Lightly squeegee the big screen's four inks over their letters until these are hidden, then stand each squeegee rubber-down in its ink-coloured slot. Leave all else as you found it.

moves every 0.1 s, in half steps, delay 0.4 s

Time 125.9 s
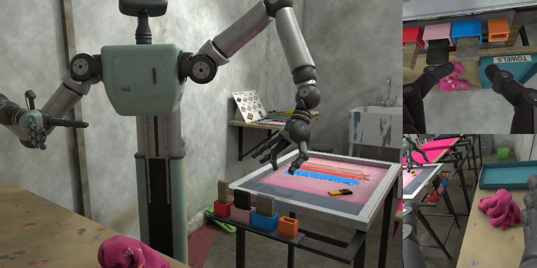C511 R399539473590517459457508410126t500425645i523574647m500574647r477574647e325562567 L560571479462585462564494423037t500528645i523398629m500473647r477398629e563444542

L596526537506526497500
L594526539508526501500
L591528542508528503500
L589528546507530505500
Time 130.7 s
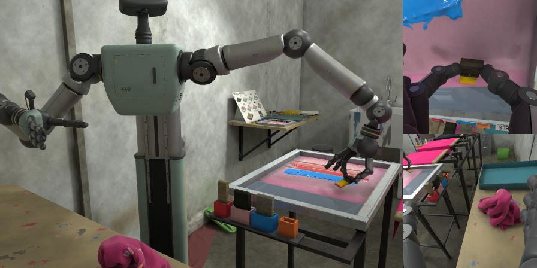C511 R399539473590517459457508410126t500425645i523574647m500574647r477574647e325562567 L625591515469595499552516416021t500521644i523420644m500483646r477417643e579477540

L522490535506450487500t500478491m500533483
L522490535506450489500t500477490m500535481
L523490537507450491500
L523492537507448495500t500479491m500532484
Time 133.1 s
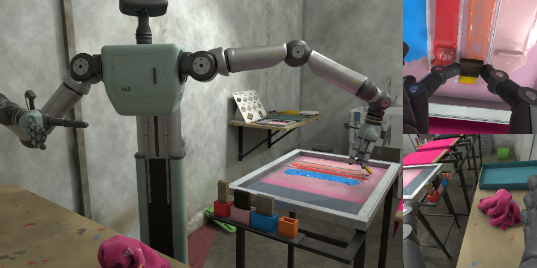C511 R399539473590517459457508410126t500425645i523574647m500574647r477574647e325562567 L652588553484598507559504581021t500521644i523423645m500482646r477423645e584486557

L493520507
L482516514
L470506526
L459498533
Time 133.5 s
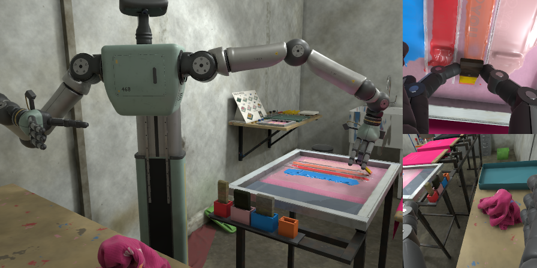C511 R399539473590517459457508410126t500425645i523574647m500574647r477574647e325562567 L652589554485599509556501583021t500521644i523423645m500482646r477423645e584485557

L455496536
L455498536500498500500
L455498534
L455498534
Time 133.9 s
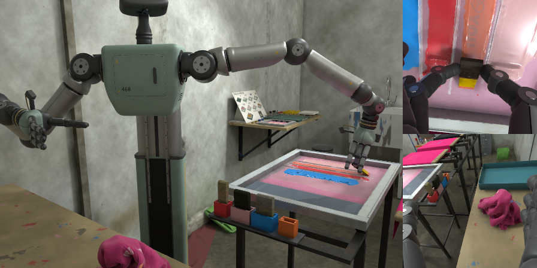C511 R399539473590517459457508410126t500425645i523574647m500574647r477574647e325562567 L648592557486599509555501583021t500521644i523423645m500482646r477423645e584483559

L455498534
L455498534
L457498535e491472509
L455498536
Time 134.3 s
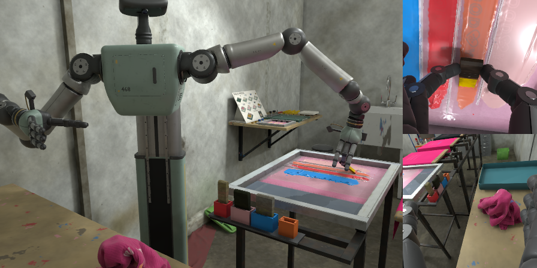C511 R399539473590517459457508410126t500425645i523574647m500574647r477574647e325562567 L639592564486599509554500584021t500521644i523423645m500482646r477423645e582473564

L455498534
L455500534
L455498536
L457498537
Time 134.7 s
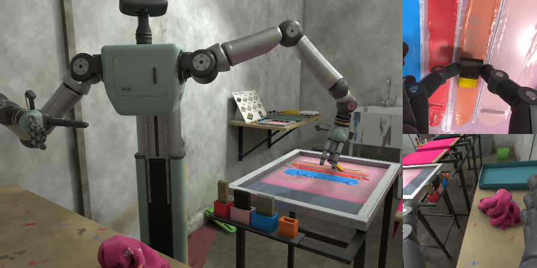C511 R399539473590517459457508410126t500425645i523574647m500574647r477574647e325562567 L629592571486599509554500584021t500521644i523423645m500482646r477423645e580466568

L455498534
L455498534
L455498534
L455498534
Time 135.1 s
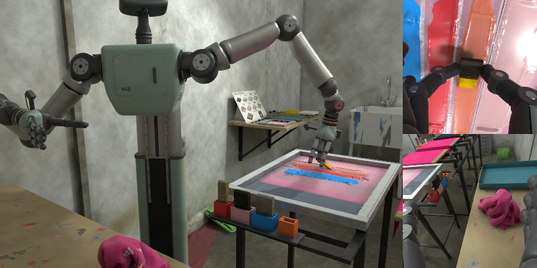C511 R399539473590517459457508410126t500425645i523574647m500574647r477574647e325562567 L620592579486599509554500584021t500521644i523423645m500482646r477423645e577461571

L455496534
L464480529
L471466524502502502500
L465470532505502507500
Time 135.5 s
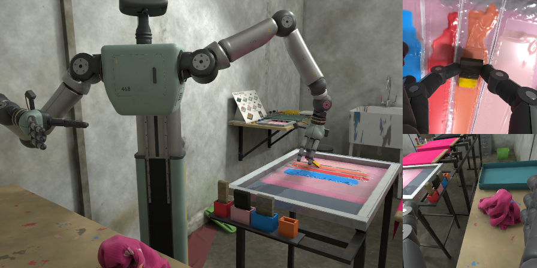C511 R399539473590517459457508410126t500425645i523574647m500574647r477574647e325562567 L611592585486599509554500584021t500521644i523423645m500482646r477423645e575457574

L457484537507504509500
L458492539509504511500
L463496533507504511500
L477498521
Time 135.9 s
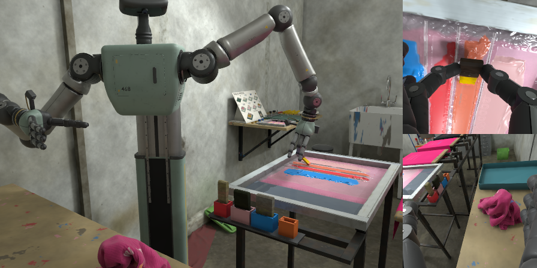C511 R399539473590517459457508410126t500425645i523574647m500574647r477574647e325562567 L603589591485598509555500584021t500521644i523423645m500482646r477423645e572451576

L491498509502500502500
hold
hold
hold
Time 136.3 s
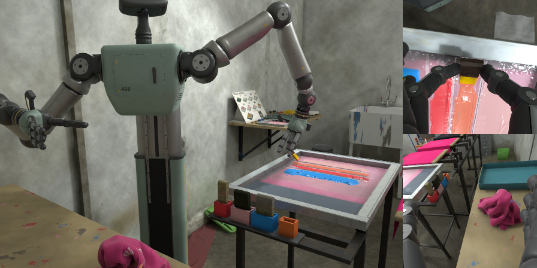C511 R399539473590517459457508410126t500425645i523574647m500574647r477574647e325562567 L594587599479597515557500582021t500521644i523423645m500482646r477423645e571449575

hold
L500500502
L500502502
hold
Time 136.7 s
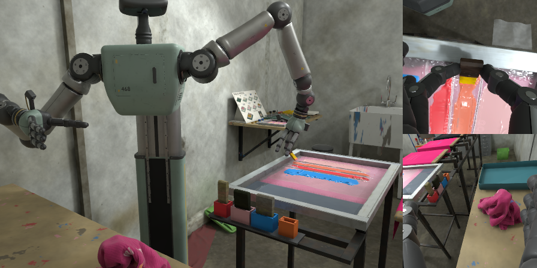C511 R399539473590517459457508410126t500425645i523574647m500574647r477574647e325562567 L593587600478596516557500582021t500521644i523423645m500482646r477423645e571449574

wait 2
L498510502
L498522500502502500500
L507522495
L518516488
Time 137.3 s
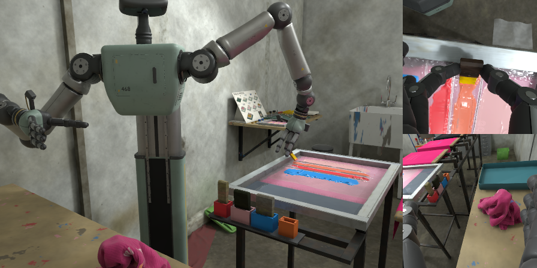C511 R399539473590517459457508410126t500425645i523574647m500574647r477574647e325562567 L593587600477596516557500582021t500521644i523423645m500482646r477423645e571450574

L529508480
L536502471t500487496m500518493
L543500467t500485494m500521491
L545500468t500483493m500525489
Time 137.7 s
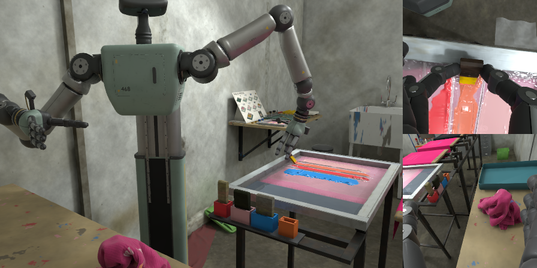C511 R399539473590517459457508410126t500425645i523574647m500574647r477574647e325562567 L594591599477596517558499582021t500521644i523423645m500482646r477423645e573453573

L545500466t500480492m500528487
L543500467t500478491m500532484
L543500467t500476489m500535481
L541500467
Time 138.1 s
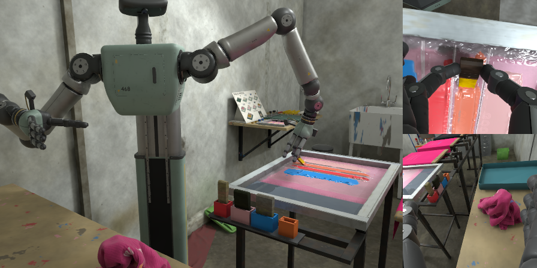C511 R398539473590517459457508410126t500425645i523574647m500574647r477574647e325562567 L601591593477596517558499582021t500521644i523423645m500482646r477423645e575456572

L543498467
L543500467
L543500467
L543500467
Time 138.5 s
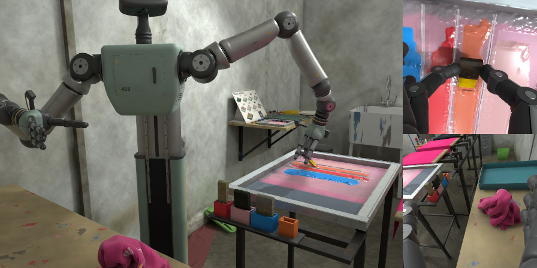C511 R399539473590517459457508410126t500425645i523574647m500574647r477574647e325562567 L610591587477596517558499582020t500520644i523423645m500482646r477423645e577460569

L543498467
L543500467
L540500469
L542498469
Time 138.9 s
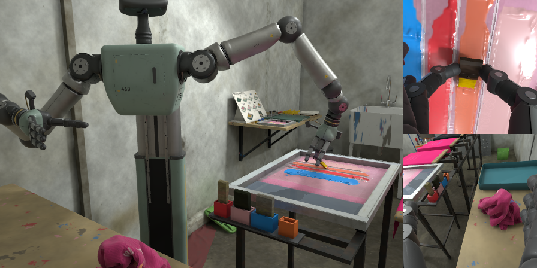C511 R399539473590517459457508410126t500425645i523574647m500574647r477574647e325562567 L619591579477596517558499582020t500520644i523423645m500482646r477423645e579464566

L543498467
L543498467
L538494471
L534486474
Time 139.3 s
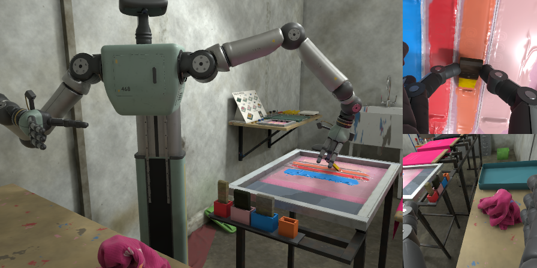C511 R399539473590517459457508410126t500425645i523574647m500574647r477574647e325562567 L630591571477596517558499582020t500520644i523423645m500482646r477423645e581471562

L524470483t500482493i500501500m500528487r500501501
L511462491t500489496i500502501m500519493r500502501
L504470497t500490497i500501501m500516494
Lr500501500
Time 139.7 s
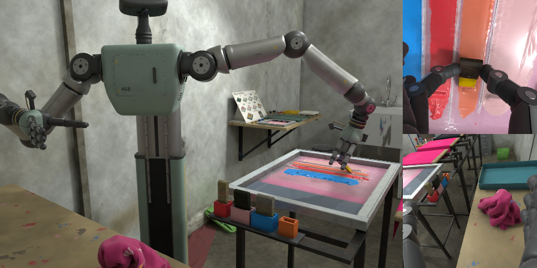C511 R399539473590517459457508410126t500425645i523574647m500574647r477574647e325562567 L639591564477596517558500582020t500520644i523423645m500482646r477423645e583479557

Li500499500r500499500
hold
L498498500498498500500
L490496487496492499500
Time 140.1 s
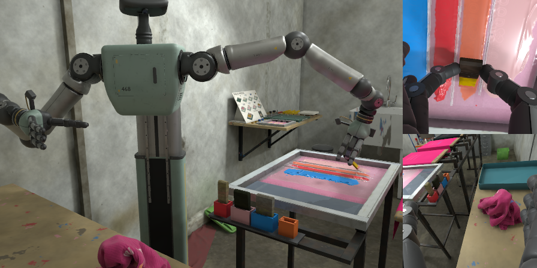C511 R399539473590517459457508410126t500425645i523574647m500574647r477574647e325562567 L643585561477596517558499582021t500520644i523424646m500481646r477424646e583478555

L482492469494486501500
L471490448492478503500
L461490432490470503500
L457490428488466500500
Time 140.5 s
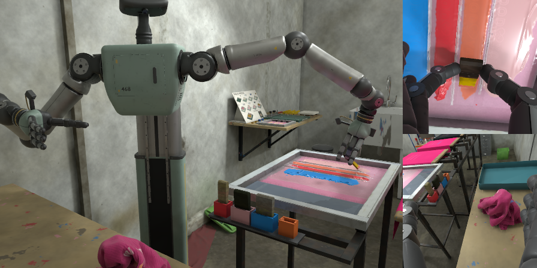C511 R399539473590517459457508410126t500425645i523574647m500574647r477574647e325562567 L643585560477596516557500582021t500521644i523423646m500482646r477423646e583478556

L453490425488464500500
L453490427488464500500
L451490427488464500500
L449490429486466500500
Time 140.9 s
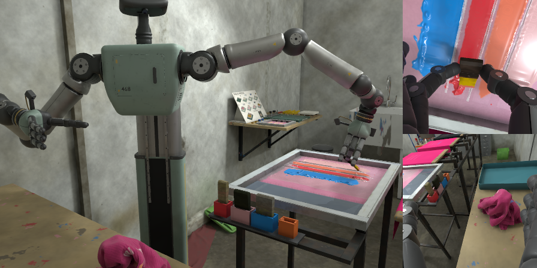C511 R399539473590517459457508410126t500425645i523574647m500574647r477574647e325562567 L637584549474596507544505590021t500521644i523423646m500482646r477423646e582475558

L447492428486466500500
L445490428485464504500
L443490426485466506500
L441492428485468510500
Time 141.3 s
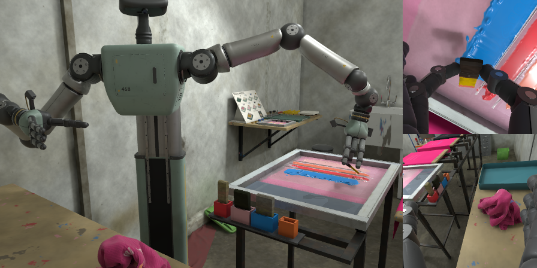C511 R399539473590517459457508410126t500425645i523574647m500574647r477574647e325562567 L628582532475596491518513597021t500521644i523423646m500482646r477423646e581470566

L439492427484468514500e500516528
L439492429485472518500
L437492431485474520500t500488496m500519493
L436492433487474524500t500489497m500517494
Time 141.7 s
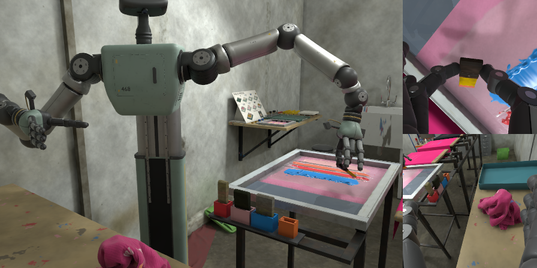C511 R399539473590517459457508410126t500425645i523574647m500574647r477574647e325562567 L616580516477594475492524597021t500521644i523423646m500482646r477423646e580469576

L440492437488478527500
L439492439488480531500t500489496
L441492444490482531500
L441494446490482531500
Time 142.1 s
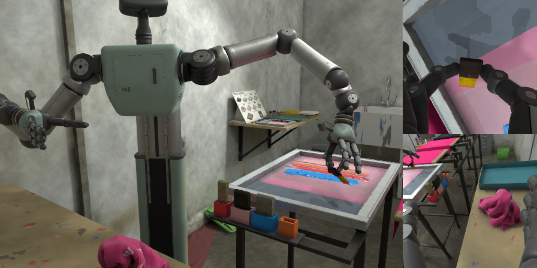C511 R399539473590517459457508410126t500425645i523574647m500574647r477574647e325562567 L603579499473587460468531589021t500521644i523423646m500482646r477423646e581474581

L441494446492484533500
L439494445492484533500
L438496447494484533500
L436502449494484533500
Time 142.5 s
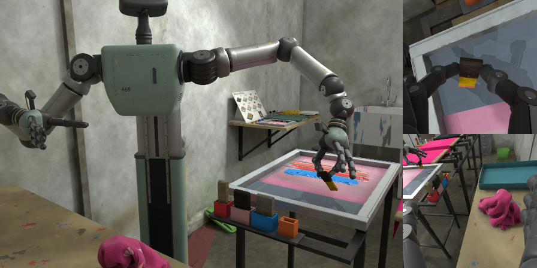C511 R399539473590517459457508410126t500425645i523574647m500574647r477574647e325562567 L592578487463578449450529581021t500521645i523423646m500481647r477423646e582482582

L434508449494484533500m500517493
L432516447494484531500t500489496m500519492
L432522449496486530500t500490496m500517493
L441520458497488526500t500489496m500519493
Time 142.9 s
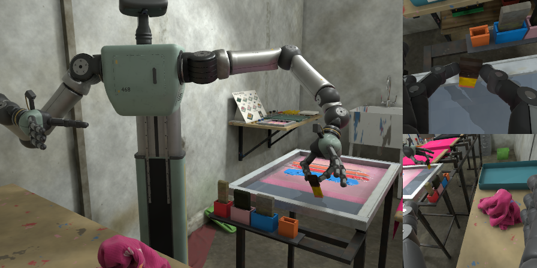C511 R399539473590517459457508410126t500425645i523574647m500574647r477574647e325562567 L577577473452562439432518571021t500520644i523423646m500481647r477423646e584490580

L456514470497490520500t500486495m500523491
L476506487t500487495m500521491
L492500499498498502500t500490496m500517493
hold
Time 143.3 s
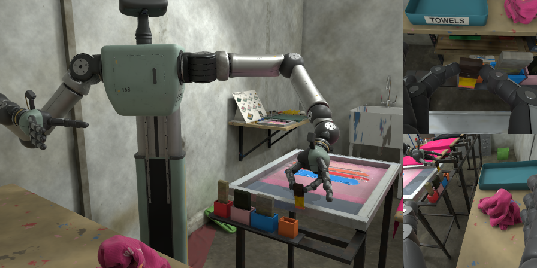C511 R399539473590517459457508410126t500425645i523574647m500574647r477574647e325562567 L563580460446548431422503563021t500521644i523423646m500481647r477423646e585498572

Lm500517494
L500500502
L498508500498498502500
L498516500496498503500
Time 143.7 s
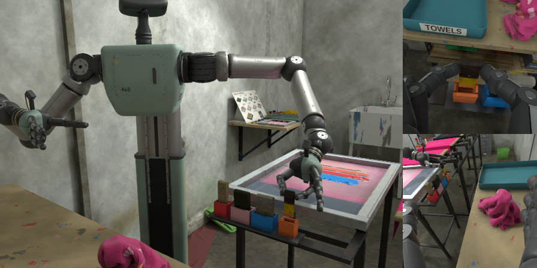C511 R399539473590517459457508410126t500425645i523574647m500574647r477574647e325562567 L557582456445542428420496559021t500521644i523423646m500482646r477423646e585500567

L498520502
L498522502
L498530502
L498540502
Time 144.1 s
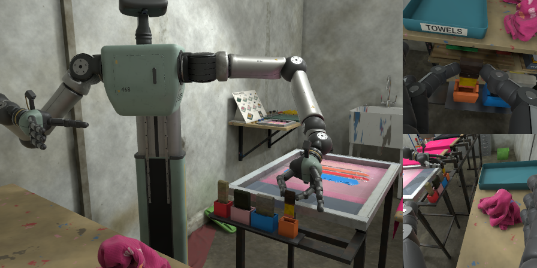C511 R399539473590517459457508410126t500425645i523574647m500574647r477574647e325562567 L557583456445541427419497559021t500521644i523423646m500482647r477423646e585500566

L498536502
L498526502
L497514504
hold
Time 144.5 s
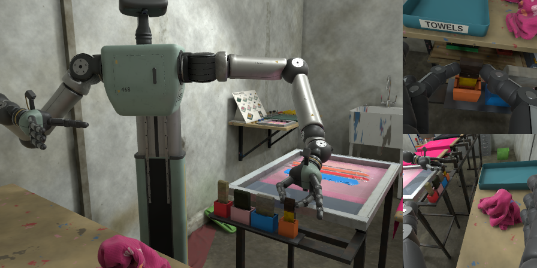C511 R399539473590517459457508410126t500425645i523574647m500574647r477574647e325562567 L557589455445539426419497559021t500521644i523423646m500482647r477423646e585502560

hold
hold
hold
hold
